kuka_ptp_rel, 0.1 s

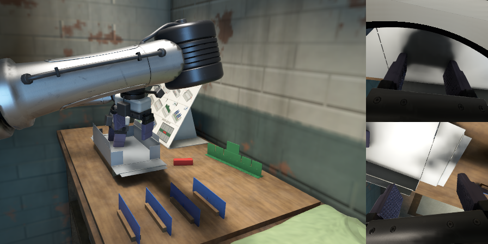R joints 105 34 -106 104 -82 71 65, 532 -116 968, 11 12 -99, 6 -99 -11, 94. L joints 74 10 -72 58 72 -103 18, 632 71 866, -14 7 -99, -45 -89 0, 64. Torso joints 255. Camera -37 -682 1203, 80 54 -26, 57 -82 3

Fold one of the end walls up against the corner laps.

R: PTP_REL {A1 -0.07, A2 1.76, A3 -0.51, A4 0.72, A5 0.27, A6 -2.21, A7 5.83}
L: GRIP(64.0)
